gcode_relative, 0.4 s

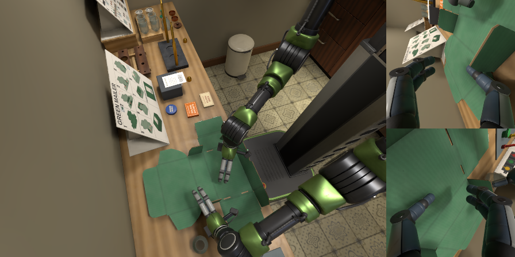R 483 115 823, 32 58 -75, 36 66 66, 60, tips 0 -40 145, 12 38 147, -12 38 147. L 605 187 870, 25 -90 -35, -9 34 -94, 60, tips 0 39 145, 12 -38 147, -12 -38 147. Base. Camera 629 297 1619, -9 -47 -88, -97 25 -4

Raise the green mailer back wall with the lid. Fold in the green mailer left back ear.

T1 G91 G1 X0.0 Y0.0 Z0.0 A0.0 B0.0 C0.0 S84.7
T2 G91 G1 X-41.2 Y-0.9 Z23.8 A-1.1 B-0.3 C-3.7 S59.5
T2 M100 (thumb) 0.0 -1.3 0.0
